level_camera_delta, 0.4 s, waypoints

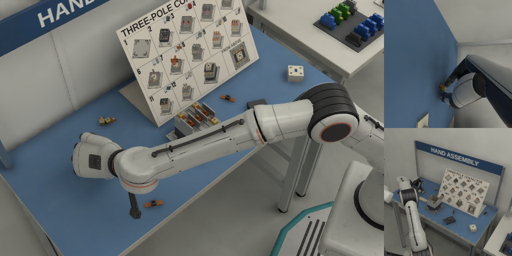R -240 1094 756, 4 72 69, -100 0 5, 8, tips 21 45 177, 22 88 179, 9 63 96, -14 58 86, -31 57 77. Base. Camera 1115, 0 79 62, 100 0 0

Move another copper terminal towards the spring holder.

R500491500499499500502t500499500i500501500m499501507r500499508l501498506 B500500500
